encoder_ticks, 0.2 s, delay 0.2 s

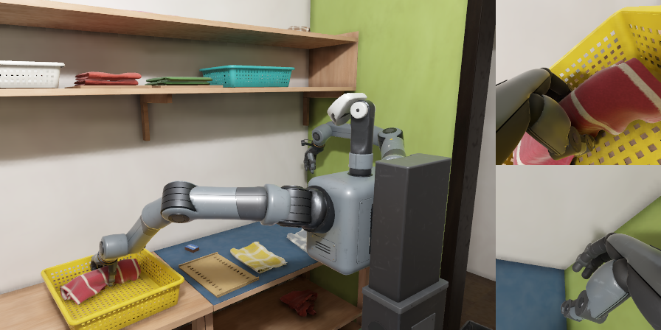R joints 99 77 -97 62 -88 60 -148, 701 -418 275, 0 0 -100, 91 -42 0, 45, tips 17 16 124, 26 78 124, 6 78 125, -15 78 121. L joints 74 84 -112 73 109 -4 8, 634 599 30, 19 3 -98, -97 -13 -20, 30, tips 16 -16 123, 25 -64 125, 6 -63 125, -15 -69 121. Torso joints 607. Base. Camera -602 804 663, 82 -53 -20, -55 -84 -2
3175,2924,943,2750,1046,2728,366,45,17,16,124,26,78,124,6,78,125,-15,78,121,2886,2999,769,2880,3289,2001,2136,30,16,-16,123,25,-64,125,6,-63,125,-15,-69,121,607,0,0,2048

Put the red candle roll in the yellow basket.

3175,2924,943,2750,1046,2728,366,45,17,16,124,27,78,125,6,78,125,-15,78,121,2871,2993,781,2873,3290,2004,2132,16,18,-36,119,24,-51,121,6,-55,123,-15,-67,120,607,0,0,2048
